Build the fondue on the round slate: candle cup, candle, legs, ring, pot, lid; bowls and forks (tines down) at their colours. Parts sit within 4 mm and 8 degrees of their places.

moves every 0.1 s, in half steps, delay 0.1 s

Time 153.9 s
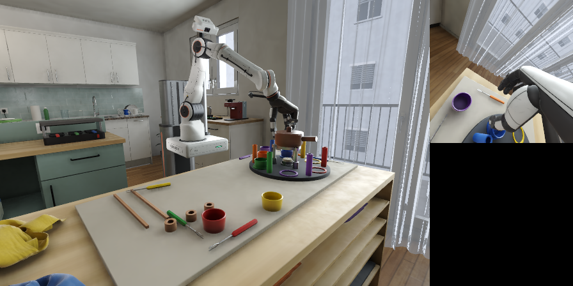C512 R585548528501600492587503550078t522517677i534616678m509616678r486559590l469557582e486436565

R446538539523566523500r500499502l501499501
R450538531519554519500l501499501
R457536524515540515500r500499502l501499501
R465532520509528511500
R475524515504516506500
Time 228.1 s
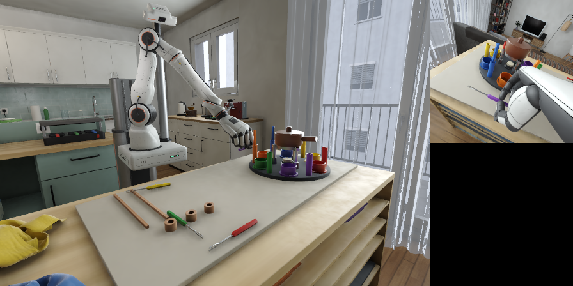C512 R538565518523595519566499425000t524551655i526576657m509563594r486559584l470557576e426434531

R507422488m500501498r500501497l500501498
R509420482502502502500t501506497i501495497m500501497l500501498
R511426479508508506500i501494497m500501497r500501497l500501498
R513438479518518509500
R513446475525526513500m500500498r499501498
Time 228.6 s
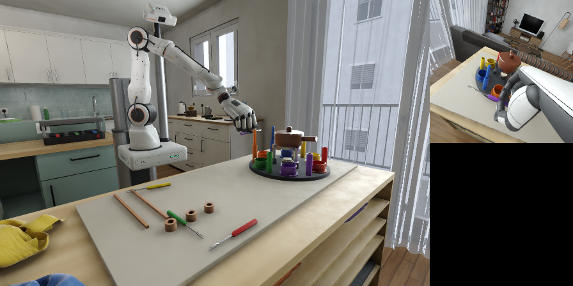C512 R540544514522595522562504422000t524551655i526576657m509564591r486560581l469559573e413432531

R518444463535536520500
R527436453547548525500
R531438446555556527500
R531450442557558529500
R531460440556560531500
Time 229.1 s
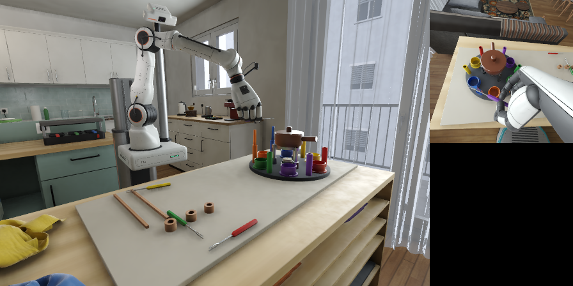C512 R547528504520584550522546414000t524551655i526576657m509564589r485560580l469559573e423433527

R531470440556560531500
R529478439557558529500
R527484439557558529500
R527490441557558529500
R527492441557560529500
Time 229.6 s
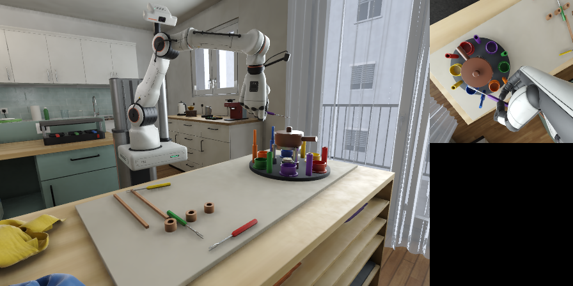C512 R556519490536558573465581454000t524551655i526576657m509564589r485560580l469559573e447444511

R525494443557558529500
R525492447557558527500
R525492445559562529500
R525490447557560529500
R527490445559560529500
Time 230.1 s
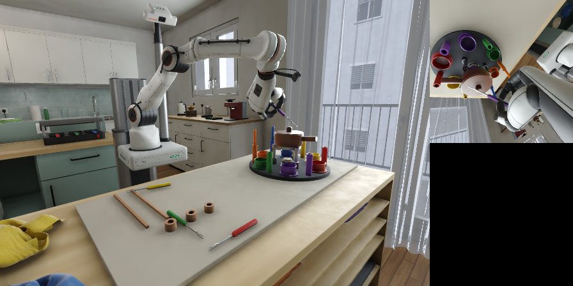C512 R566515475565533568437573525000t524551655i526576657m509564589r485560580l469559573e460462491

R529490445557560527500
R533492440557562529500
R537492438557562527500
R539498436553556525500
R539504436547552523500
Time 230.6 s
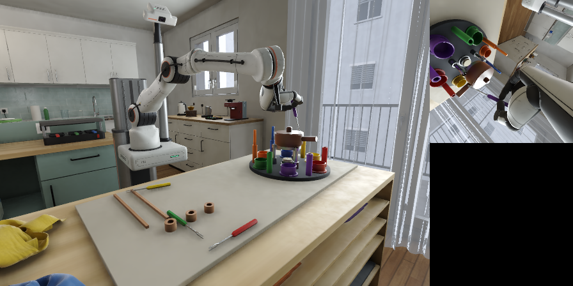C512 R577511459589524540455528585000t524551655i526576657m509564589r485560580l469559573e462474479

R537520440533540516500
R535534444523528511500
R524548457512514505500
R513554473
R505548486
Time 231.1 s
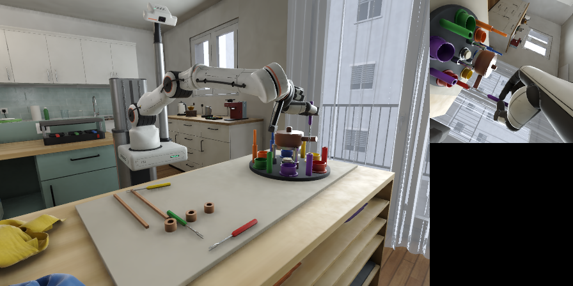C512 R587518444593527524475503597000t524551655i526576657m509564589r485560580l469559573e464489472

R500536494t500506497i501496497r500501499
R498518498t500505498i501496498
R498508500500502500500t500503498i500498499m500500501r500500501
Rm500499503r500499502l501499502
R496498502m500499504r500499503l501499503
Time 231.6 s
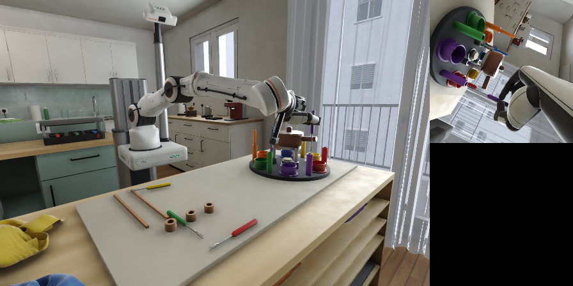C512 R588525442594527522476503597000t524551654i526576657m509564589r485561580l469559573e465494470

Rm500499504r500499503l501499503
hold
R496502502500500502500
R494506504
R494508504
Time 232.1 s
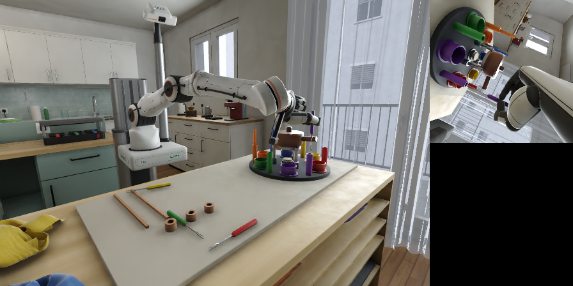C512 R588526443593528522476503597000t524551654i526576657m509562594r486559584l469558576e465493470

R494508502
R496508500
R496508500
R496506502
hold
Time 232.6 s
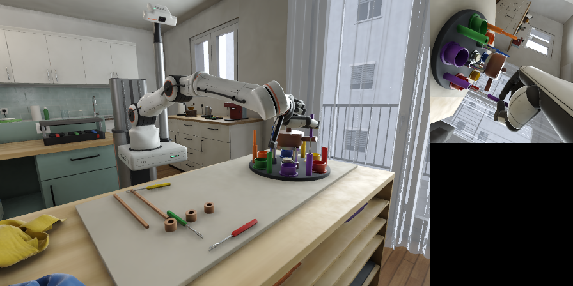C512 R587529443593528522476503597000t524551654i526576657m509562594r486559584l469558576e465493470

hold
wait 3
R496496502
hold
hold
hold
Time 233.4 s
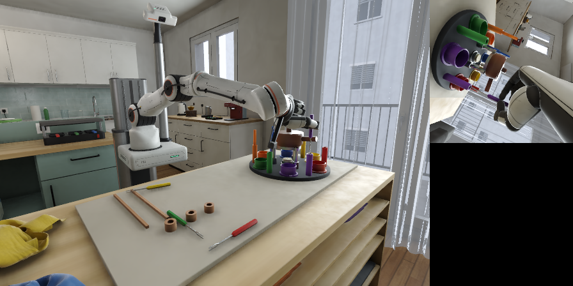C512 R587529443593528522476503597000t524551654i526576657m509562594r486559584l469558576e465492471

R496518502
R496538502
R498550500502500500500m500500501r500500501
R498550500
R496544500r500500499
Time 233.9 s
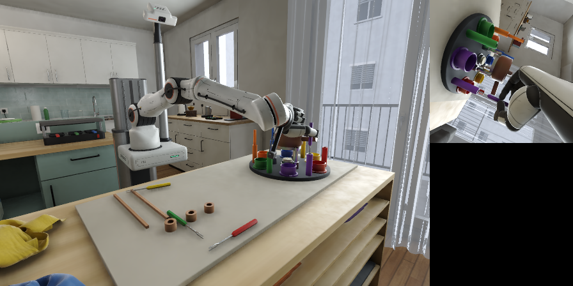C512 R587537443593528522476502597000t524551654i526576657m509562594r486559584l469558576e466495470

R496534502r500500499
R496524502
R496520502
R498514500
R498512500
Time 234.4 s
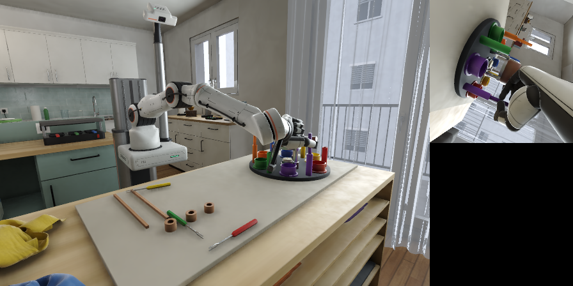C512 R587546443593528522476502597000t524551654i526576657m509562594r486559584l469558576e466499469

hold
R496498502
hold
hold
Rt500503499
Rt500501500i500499500
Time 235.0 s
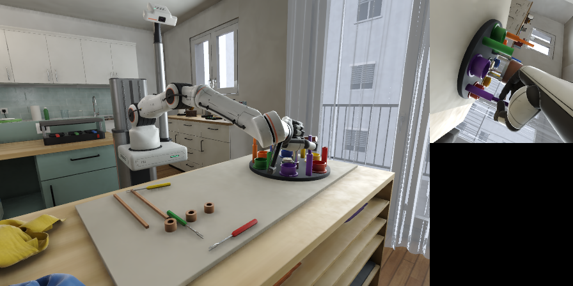C512 R587547443593528522476502597000t524551654i526576657m509562594r486559584l469558576e467500469

R496496500t500499500i500501500
Rt500498500i500502500
Rt500498500i500502500
R496494500t500496500i499505500m500500502r500499502l500499501
R484486497t500492500i498511499m500498505r500499503l501498504
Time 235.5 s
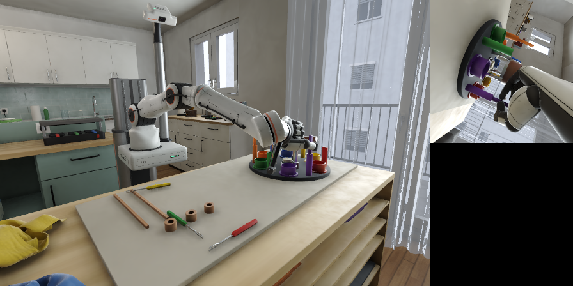C512 R587547443593528522476502597000t524550654i526578657m509562595r486559584l469558576e466500469

R470478494t500492500i498512499m500498505r500501505l501498504
R462470492498498500500t500496500m500498505r500501505l501498504
R460468490496496502500m500500503r500500503l501499503
R449480477490494507500m499502505r500500503
R434498462481492511500r500499502l501500502
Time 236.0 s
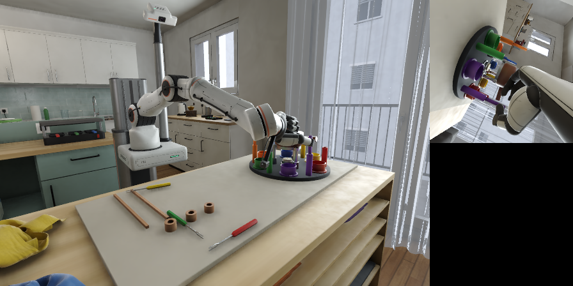C512 R580542441593528523475503597012t524542654i524591656m509560601r486559590l470555581e463492469

R420510454467494516500r500499502l500500502
R411516449455496524500i500499500r500499502
R406514451442500529500r500499502l500501501
R412518455436500531500m500500501
R410518453430488532500
